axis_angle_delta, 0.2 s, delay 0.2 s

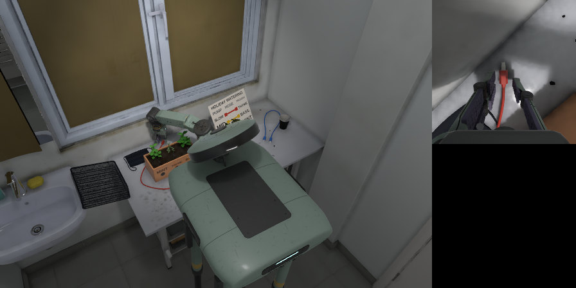R 914 -16 37, 16 -14 -98, -64 -77 0, 32. Base. Camera -513 382 1404, 63 -34 -70, -48 -88 0

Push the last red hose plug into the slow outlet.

position: 0.0 0.0 -1.7; rotation: 0.28 -0.81 0.52 0.1
base: 0.0 0.0 0.0
